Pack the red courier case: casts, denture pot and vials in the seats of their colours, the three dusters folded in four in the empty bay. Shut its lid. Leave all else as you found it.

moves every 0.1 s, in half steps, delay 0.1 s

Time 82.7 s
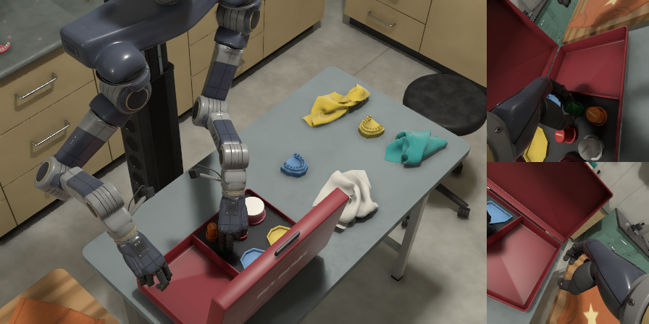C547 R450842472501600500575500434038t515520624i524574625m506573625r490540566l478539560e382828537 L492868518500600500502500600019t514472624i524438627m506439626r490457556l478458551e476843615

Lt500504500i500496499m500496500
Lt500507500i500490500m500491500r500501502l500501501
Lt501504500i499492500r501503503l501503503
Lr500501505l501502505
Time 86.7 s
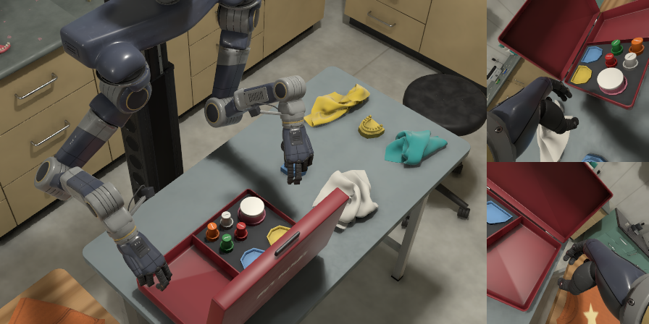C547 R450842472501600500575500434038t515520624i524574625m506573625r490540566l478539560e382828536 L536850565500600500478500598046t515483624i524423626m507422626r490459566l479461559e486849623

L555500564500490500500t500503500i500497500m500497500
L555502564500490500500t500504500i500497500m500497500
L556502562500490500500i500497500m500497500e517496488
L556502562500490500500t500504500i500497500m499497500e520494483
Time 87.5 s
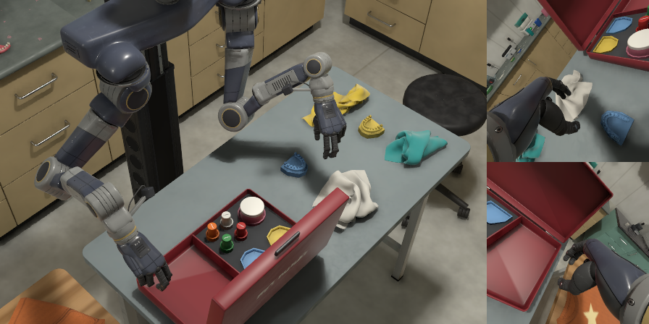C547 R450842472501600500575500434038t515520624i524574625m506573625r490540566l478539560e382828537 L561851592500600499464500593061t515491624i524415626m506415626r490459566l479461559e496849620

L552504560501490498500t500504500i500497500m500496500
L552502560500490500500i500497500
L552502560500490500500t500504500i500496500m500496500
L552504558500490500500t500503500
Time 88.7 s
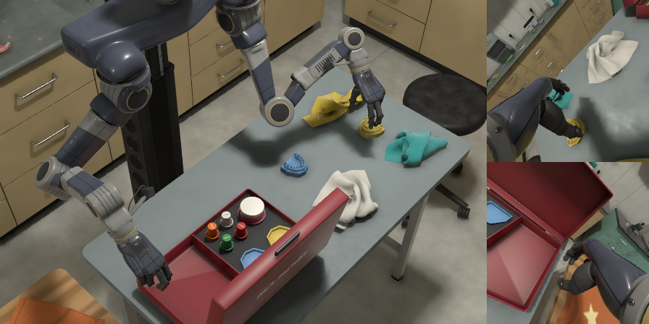C547 R450842472501600500575500434038t515520624i524574625m506573625r490540566l478539560e382828537 L593854627500600500444500583086t515504624i524403626m506402626r490459566l479461559e526841617

L533506541500490500500
L530516538e523490507
L527530531
L522542527
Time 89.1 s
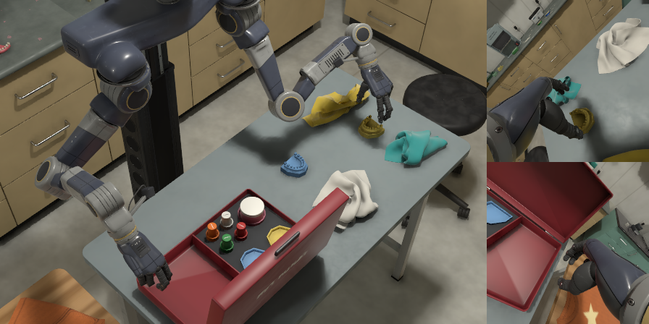C547 R450842472501600500575500434038t515520624i524574625m506573625r490540566l478539560e382828537 L600857636500600500440500580091t515506624i524400626m506401626r490459566l479461559e533838619

L520546526
L515540523
L512532517
L506518510
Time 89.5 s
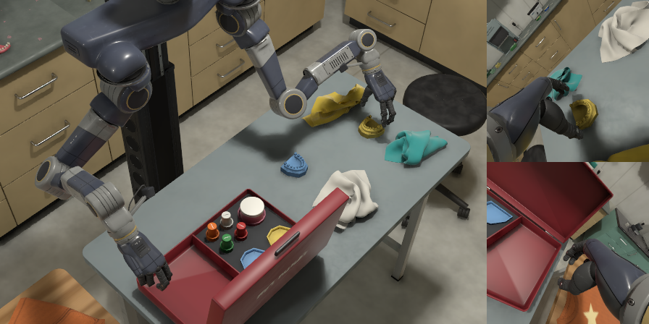C547 R450842472500600500575500434038t515520624i524574625m506573625r490540566l478539560e382828537 L605866641500600500440500580091t515506624i524400626m506401626r490459566l479461559e534839623

hold
hold
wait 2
L499510502
L499522502t501495501i500501500m500502500
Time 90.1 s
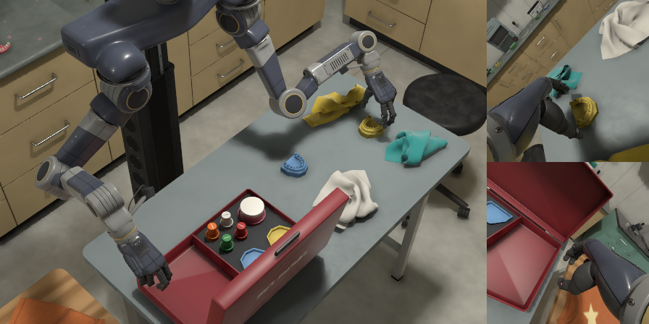C547 R450842472500600500575500434038t515520624i524574625m506573625r490540566l478539560e382828537 L605868641500600500440500580091t515506624i524400626m506401626r490459566l479461559e534839624

L500532500t500498500m500501500
L500536500t500497501m500501500
L499532502t500500499i500501500m500501500
L499524502t500498500
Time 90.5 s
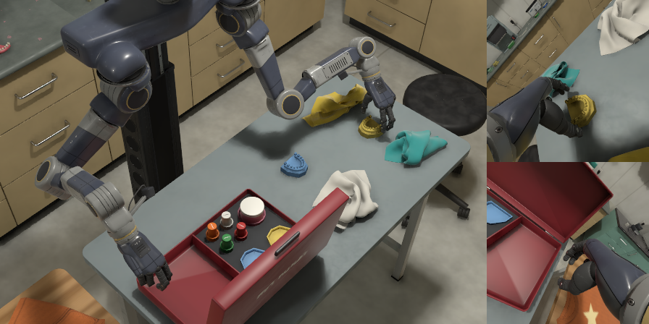C547 R450842472500600500575500434038t515520624i524574625m506573625r490540566l478539560e382828537 L605874641500600500440500580087t515504625i524402626m506402626r490459566l479461559e532841624

L499512502t500494501i500502501m500503500r500500498l500500498
Lt500501500i500500499m500500499r500501500l500501500
Li500500499
Lt500504499m500499500r500500501l500500501
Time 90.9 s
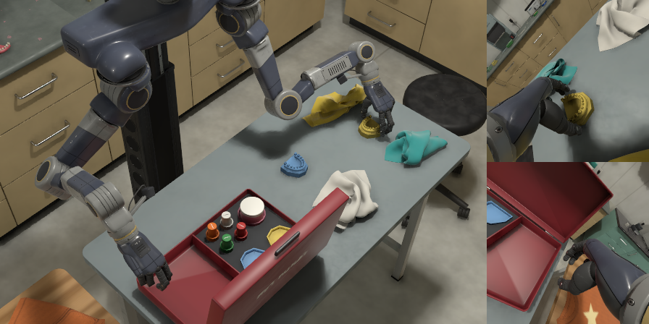C547 R450842472500600500575500434038t515520624i524574625m506573625r490540566l478539560e382828537 L605877641500600500440500580081t515500626i524403626m506404625r490460565l479461558e531842625

Lt500499499i500503500m500505500
L499500502t500490499i500512500m500513500
Lt500489500i500513500m500512500
Lt500488500i500512500m500512500
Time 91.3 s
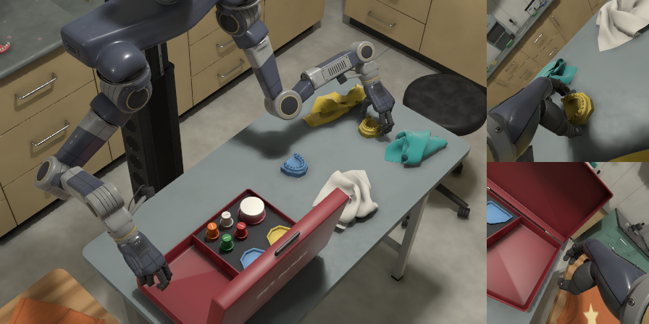C547 R450842472500600500575500434038t515520624i524574625m506573625r490540566l478539560e382828537 L605877641500600500440500580076t515499624i524408625m506409625r490460566l479461559e531842625

Li500501500m500503500
Lt500492500i500503500m500503500r500500499l500500499
Lt501491500i500503500m500503500r500500497l500500498
Lt501489500i499506500m500506499l501500497
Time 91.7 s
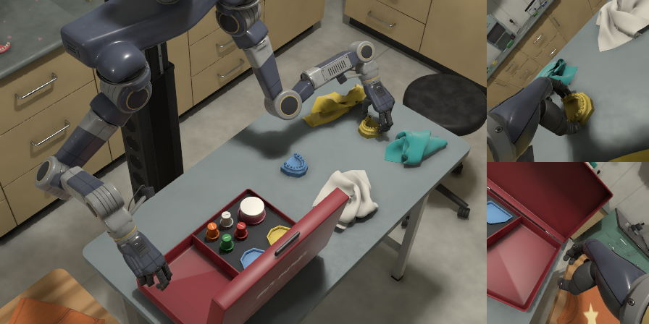C547 R450842472501600500575500434038t515520624i524574625m506573625r490540566l478539560e382828537 L605877641500600500440500580062t515492624i524415625m506415625r490460565l478461559e531842625

Lt500488499i499507500m500507499r500500497
Lt500487499m500508499r500500497l501499498
Lt501485499i500507500m500508499l500500498
L499500502t501484499i500508500m500509499r500499498l500500498
L498490499t501482499m500510499r500499498l500499498e505494491
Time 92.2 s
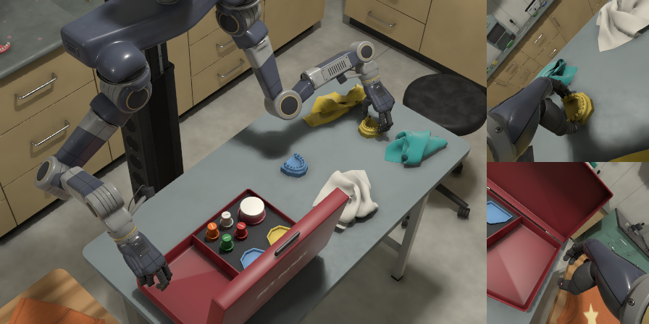C547 R450842472500600500575500434038t515520624i524574625m506573625r490540566l478539560e382828537 L605877641500600499440501580060t515492624i524417626m506416625r490460561l479460555e531842625

L498476499t501481498i499509499r500499498
L498462499t501480498i499509499m500511498r500499498l500499498
L495456497t501479498i499510499m500512498r500499498
L488454489500504500500
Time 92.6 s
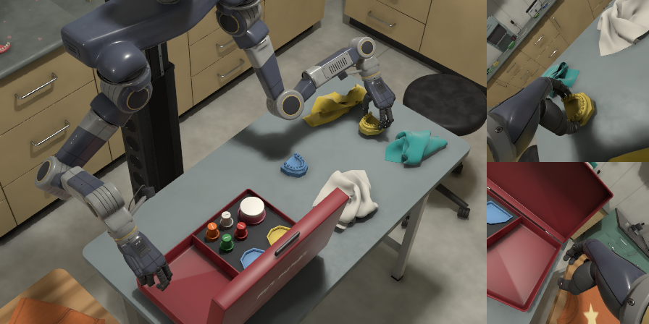C547 R450842472500600500575500434038t515520624i524574625m506573625r490540566l478539560e382828537 L605872640500600500440500580060t515491624i524417625m506416626r490458558l479459553e532841624

L480452481500510500500t501478497r499499498l500499499
L475450474500512500500
L472452470500512500500
L473460473499512502500
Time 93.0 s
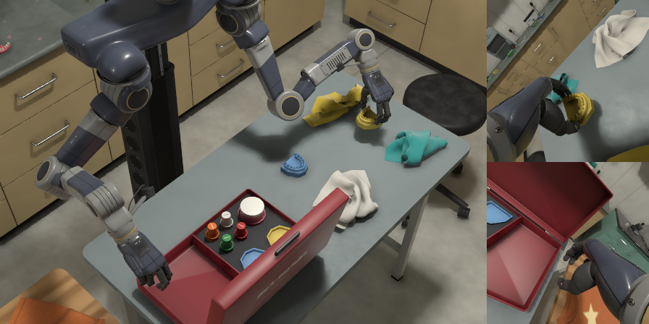C547 R450842472500600500575500434038t515520624i524574625m506573625r490540566l478539560e382828537 L601861636500600500445500584059t515491624i524417625m506416626r490457556l478458552e532840622

L480468478499512502500
L489482490
L496494498
hold
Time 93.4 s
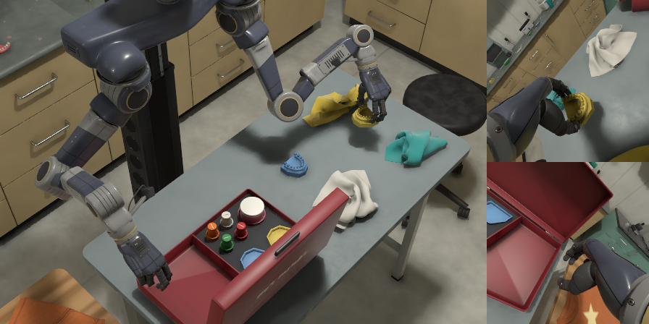C547 R450842472500600500575500434038t515520624i524574625m506573625r490540566l478539560e382828537 L597856631500600500451500587059t515491624i524417625m506416626r490457556l478458552e532839620

hold
L491498491500512500500e501496494
L481496479500522500500e499498493
L478496473500522500500
L483492476501518498500t502479498l500500499e486520527
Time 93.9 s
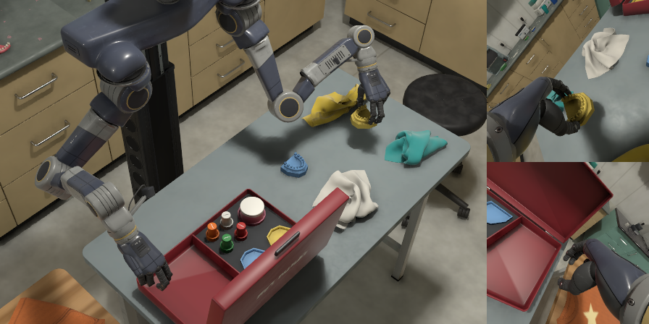C547 R450842472500600500575500434038t515520624i524574625m506573625r490540566l478539560e382828537 L595856629500600500458500591059t515491624i524417625m506416626r490457556l478458552e532839619

L478494473500518500500e478540565
L466498460499522502500e471540566
L456498449497526501500e472528546
L454494441497526501500e475518532
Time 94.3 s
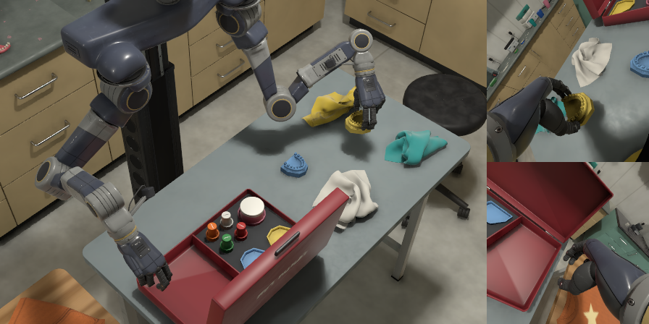C547 R450842472500600500575500434038t515520624i524574625m506573625r490540566l478539560e382828537 L590855622500600501473499596059t515491624i524417625m506416626r490457556l478458551e527845629

L451494437499526502500e478514520
L451494437499526502500e481510511
L450494434497524501500
L449494432498524499500
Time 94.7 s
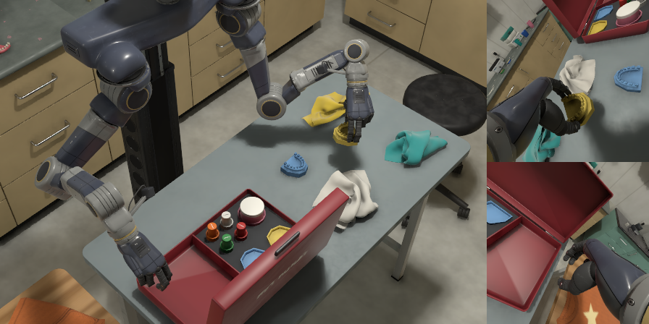C547 R450842472500600500575500434038t515520624i524574625m506573625r490540566l478539560e382828537 L580854608500600501493499600059t515491624i524417625m506416626r490457556l478458551e522848634

L449492432500526500500
L448494434499526502500
L450494434497526501500
L453496438498526499500
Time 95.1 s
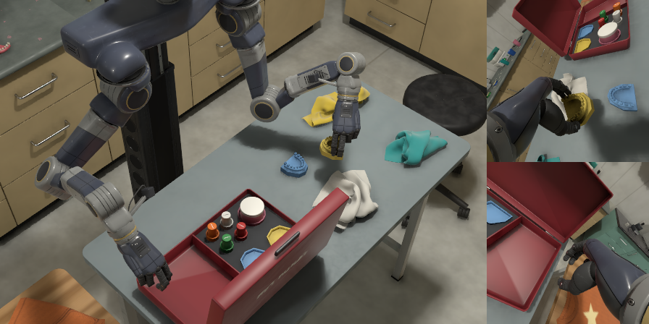C547 R450842472500600500575500434038t515520624i524574625m506573625r490540566l478539560e382828537 L568853592500600500512500599059t515491624i524417625m506416626r490457556l478458551e519849632

L455496439500524500500
L456498442499522502500
L458498441499518502500
L458498441498518499500
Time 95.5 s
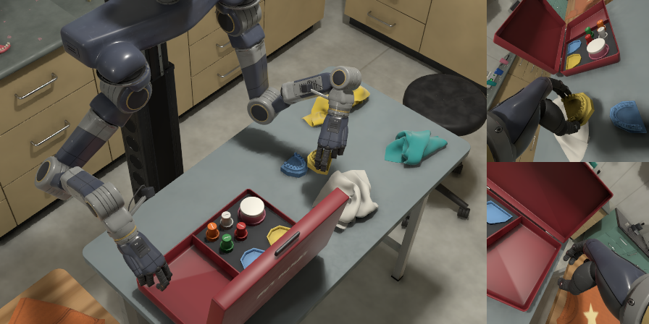C547 R450842472500600500575500434038t515520624i524574625m506573625r490540566l478539560e382828537 L558852578500600500530500595059t515491624i524417625m506416626r490457556l478458551e518848629

L457498440498518499500
L455500439500516500500
L456500437500516500500
L457500438497518501500
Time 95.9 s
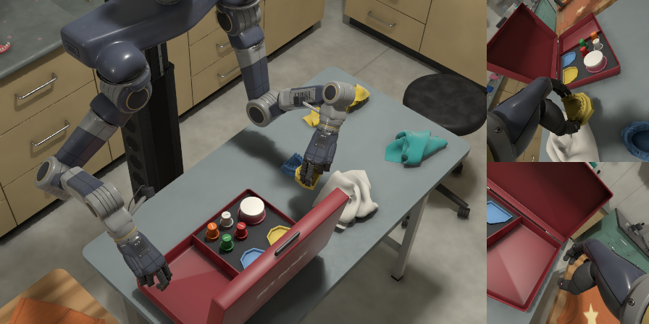C547 R450842472500600500575500434038t515520624i524574625m506573625r490540566l478539560e382828537 L549852564500600501543499590059t515491624i524417625m506416626r490457556l478458551e518847624

L457498438497518501500
L458500441500518500500
L462500443500516500500
L465500444497516501500
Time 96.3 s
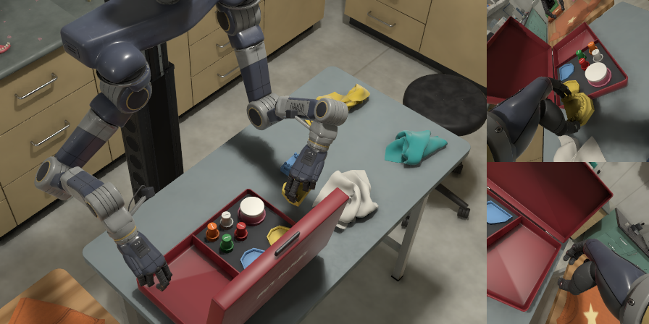C547 R450842472500600500575500434038t515520624i524574625m506573625r490540566l478539560e382828537 L539853549500600501555499584059t515491624i524417625m506416626r490457556l478458551e518844618

L467500445497518501500
L470500449498518499500
L477500452498516499500
L490506454
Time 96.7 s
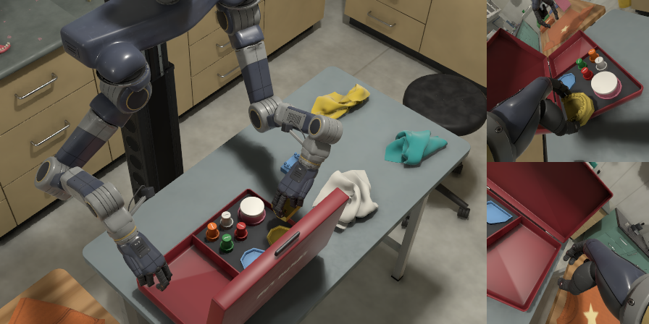C547 R450842472500600500575500434038t515520624i524574625m506573625r490540566l478539560e382828537 L532853537500600500565500576059t515491624i524417625m506416626r490457556l478458551e519840611

L501512453
L507516459
L507520468
L503526486
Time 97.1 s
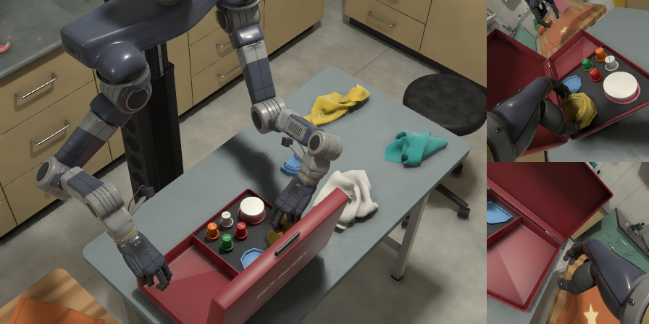C547 R450842472500600500575500434038t515520624i524574625m506573625r490540566l478539560e382828537 L532856526500600500568500573059t515491624i524417625m506416626r490457556l478458551e521835605

L501528498
L500528504
L500522504t503478498i498510499m499512497
hold
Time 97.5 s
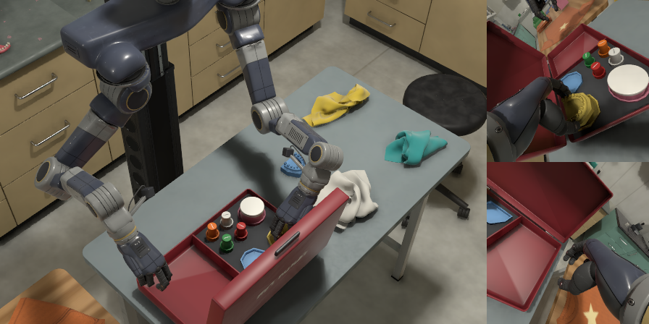C547 R450842472501600500575500434038t515520624i524574625m506573625r490540566l478539560e382828537 L532863524500600500568500573059t515491624i524417625m506416626r490457556l478458551e521835605

hold
hold
L499504502
L499508502t500478497
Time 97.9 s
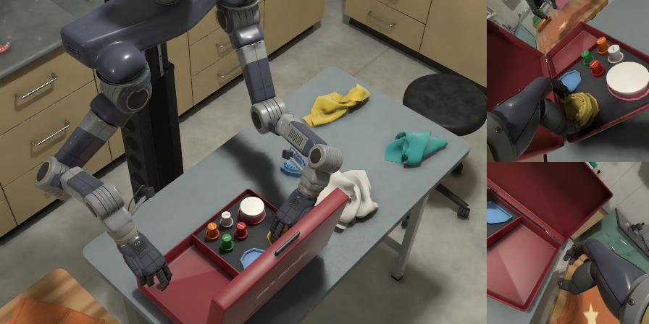C547 R450842472501600500575500434038t515520624i524574625m506573625r490540566l478539560e382828537 L532864524500600500568500573059t517491625i523417625m505416625r490457556l478458551e520836606

L497512501
L497512501
L498512504
L499512502
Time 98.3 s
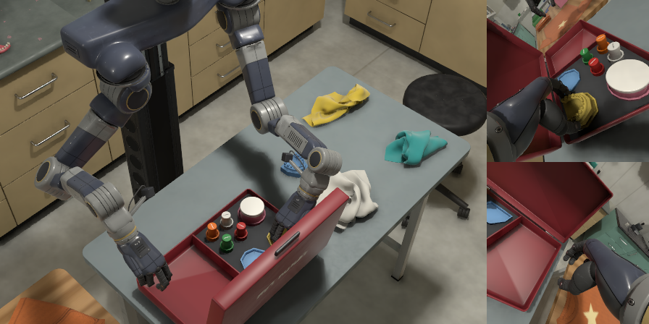C547 R450842472500600500575500434038t515520624i524574625m506573625r490540566l478539560e382828537 L532867523500600500568500573059t516491624i523417625m505416625r490457556l478458551e520836606

L501510503t500478497i500510499m501512497
L501506503
L501504503
hold
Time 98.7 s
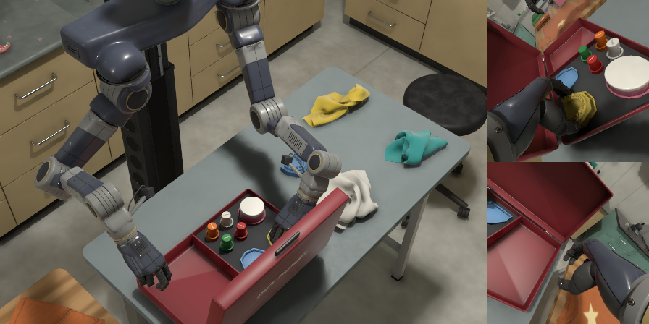C547 R450842472501600500575500434038t515520624i524574625m506573625r490540566l478539560e382828537 L532870523500600500568500573059t515491624i524417625m506416625r490457556l478458551e520837607

hold
Lt500489500i499505500m500506499
Lt500501500i500501500m500501500
Lt500502500i500499500m500498500
Lt500502500i500497500m500497500
Lt500503500i500496500m500496500
Lt500504500i500494500m500496500r500501502l500501501
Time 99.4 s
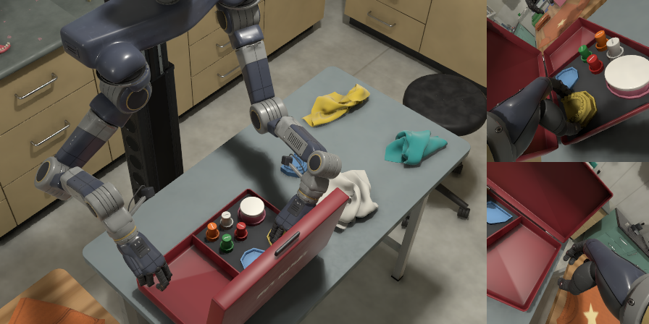C547 R450842472501600500575500434038t515520624i524574625m506573625r490540566l478539560e382828537 L532870523500600500568500573064t515494624i524416625m506414625r490457556l478458551e520837607

Lt500502500i500495500r501503503l501503503
Lm500499500r500502506l501501504
Li499500500r500501504l501501503
Lt500499500i500501500r500500503l501500505
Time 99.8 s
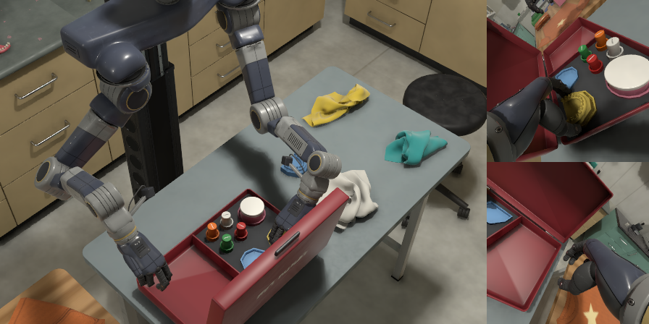C547 R450842472501600500575500434038t515520624i524574625m506573625r490540566l478539560e382828537 L532870523500600500568500573071t515497624i524410625m506411625r490460560l478460553e520837607

Lr500500502
Lr500500502l500500504
Lr500500502l500500502
L498492504r500500502
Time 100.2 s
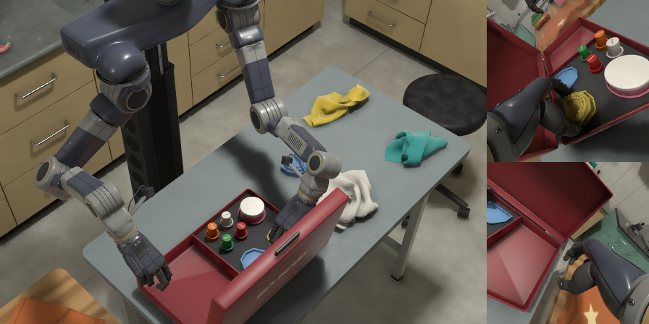C547 R450842472501600500575500434038t515520624i524574625m506573625r490540566l478539560e382828537 L532870523500600500568500573070t515496624i524411625m506411625r490460563l479461558e520837607

L498484504r500500502
L499476502
L501468503
L496462507
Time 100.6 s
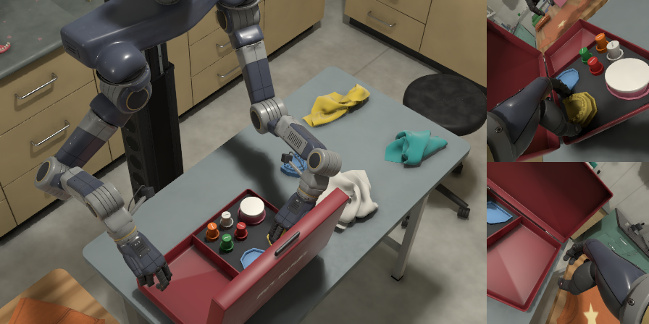C547 R450842472501600500575500434038t515520624i524574625m506573625r490540566l478539560e382828537 L532867523500600500568500573070t515496624i524411625m506411625r490460566l479461560e520836606

L492460516e494498495
L487462521
L486468522
L489478517
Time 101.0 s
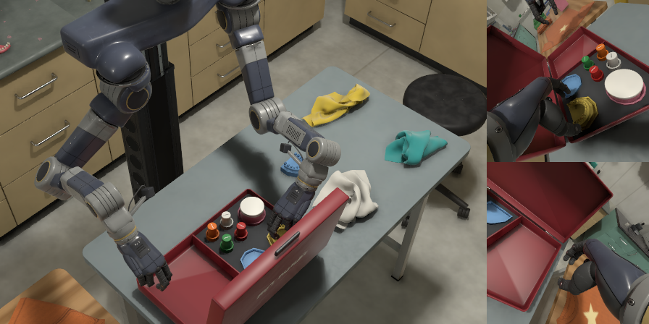C547 R450842472500600500575500434038t515520624i524574625m506573625r490540566l478539560e382828537 L530859526500600500568500573070t515496624i524411625m506411625r490460566l479461560e519836606

L495490509
hold
hold
hold
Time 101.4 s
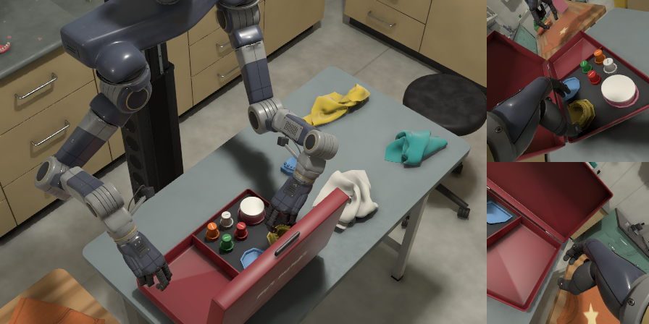C547 R450842472501600500575500434038t515520624i524574625m506573625r490540566l478539560e382828537 L529856528500600500568500573070t515496624i524411625m506411625r490460566l479461560e519837606

L501496512500488500500
L503494521500474500500
L504494531500468500500
L506494537500468500500
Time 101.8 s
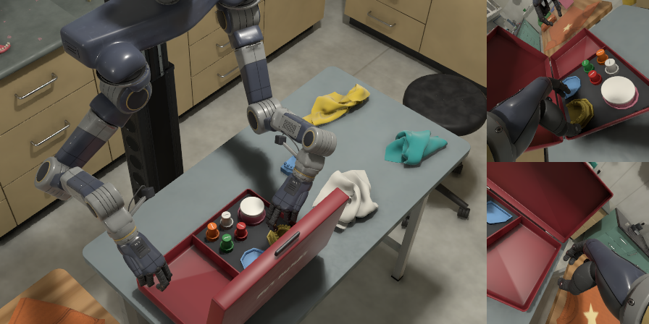C547 R450842472501600500575500434038t515520624i524574625m506573625r490540566l478539560e382828537 L529856530500600500561500579070t515496624i524411625m506411625r490460566l479461560e517839609

L508492542500468500500
L508492547500468500500
L509492549500468500500
L509492549500468500500
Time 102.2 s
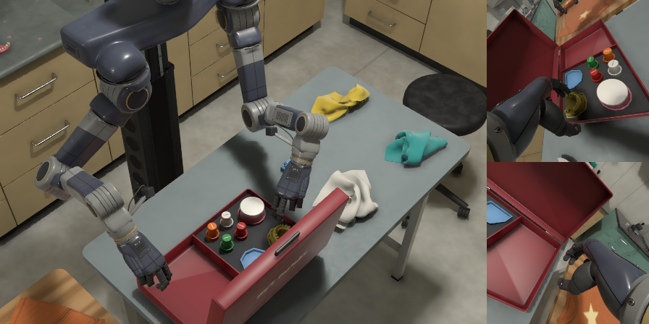C547 R450842472501600500575500434038t515520624i524574625m506573625r490540566l478539560e382828537 L531854538500600500539500592070t515496624i524411625m506411625r490460566l479461560e513845617

L509492549502468501500
L509494549502468501500
L508494547500470500500
L508496542500470500500m500499500
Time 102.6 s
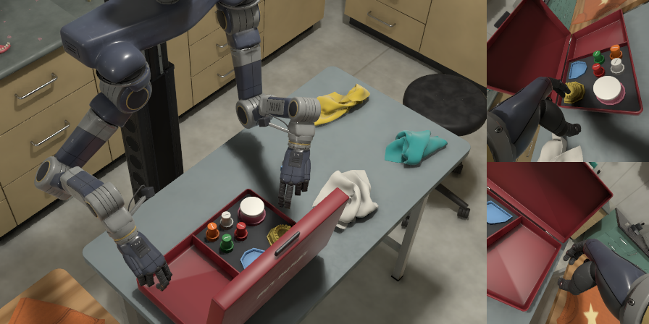C547 R450842472501600500575500434038t515520624i524574625m506573625r490540566l478539560e382828537 L533853549500600500515500599070t515496624i524411625m506411625r490460566l479461560e509849625

L508498538501468498500
L508500533501468498500t500501500i500499500
L506500528500470500500
L506500528500470500500m500499500
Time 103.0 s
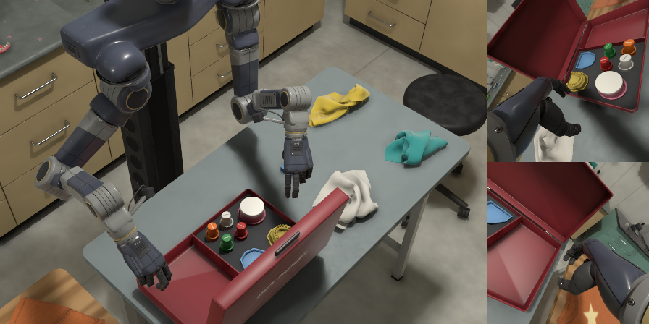C547 R450842472501600500575500434038t515520624i524574625m506573625r490540566l478539560e382828537 L534852557500600500491500600070t515496624i524411625m506410625r490460566l479461560e505852632

L507500530502468501500i500499500
L507500530502468501500t500501500m500499500
L506500528500468500500
L507500526500468500500t500502500i500499500m500499500
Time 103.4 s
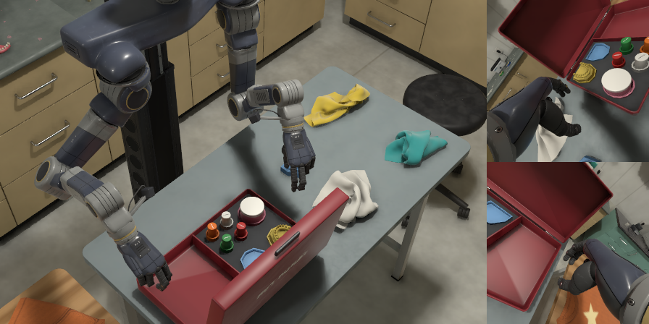C547 R450842472501600500575500434038t515520624i524574625m506573625r490540566l478539560e382828537 L536852563500600500467500595072t515497624i524409625m506409625r490460566l479461560e502853637

L507500526500470500500
L506500528500470500500i500499500m500499500
L507500526500468500500
L507502526501468498500i500499500m500499500
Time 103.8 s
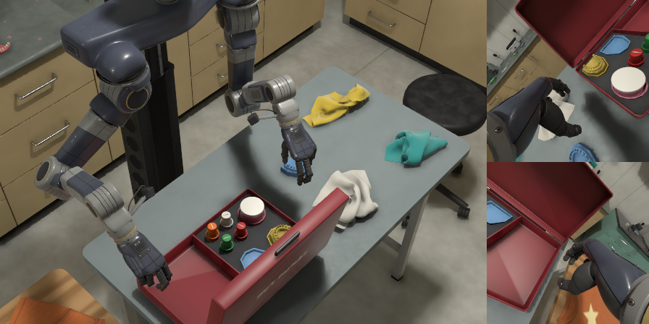C547 R450842472501600500575500434038t515520624i524574625m506573625r490540566l478539560e382828537 L538853568500600500446500584075t514498624i524409625m506408625r490460566l479461560e500854641

L505500525501468498500
L505500525500468500500t501501500i500499500m500499500
L505500525500470500500
L505502525500470500500t500502500i500499500m500499500
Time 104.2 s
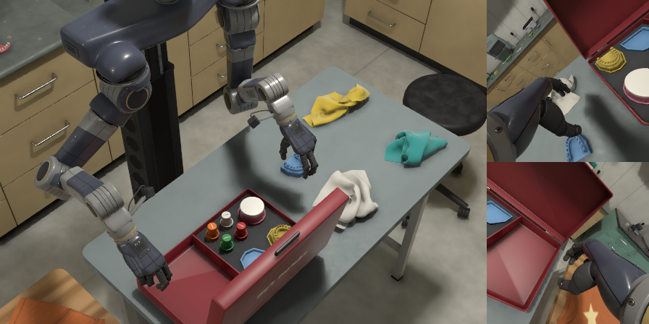C547 R450842472501600500575500434038t515520624i524574625m506573625r490540566l478539560e382828537 L539853573500600500427500568076t515499624i524408625m506407625r490460566l479461560e499854644

L505502525500468500500
L505502525500468500500i500499500m500499500
L505502525500468500500m500499500
L503500524500468500500t500501500i500498500m500499500
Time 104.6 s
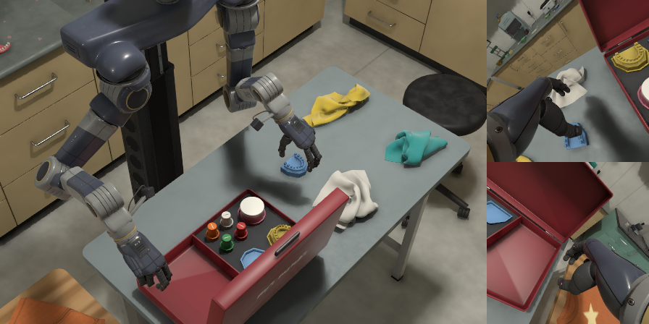C547 R450842472501600500575500434038t515520624i524574625m506573625r490540566l478539560e382828537 L540853578500600500413500548079t515500624i524407625m506407625r490460566l479461560e498854646

L502502523502468501500m500499500
L502504523502468501500t500501500m500499500
L502504523500468500500m500499500
L500504522500466500500t500501500i500499500m500499500
